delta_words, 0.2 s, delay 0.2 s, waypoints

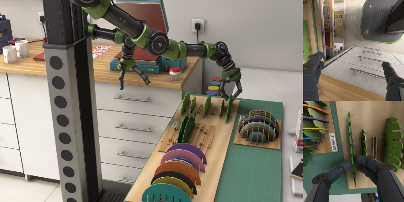R 362 767 1783, 0 100 0, -96 0 29, 12, tips 0 -15 145, 12 14 146, -12 13 146. L -101 748 1927, 29 95 -9, -91 31 28, 126, tips 0 75 145, 12 -74 147, -12 -74 147. Base. Camera 859, -1 40 92, 100 2 0

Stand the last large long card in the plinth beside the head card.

R tipaway 0 close 12t500508500i500493500m500493500 L right 0 tipaway 0 B500500500
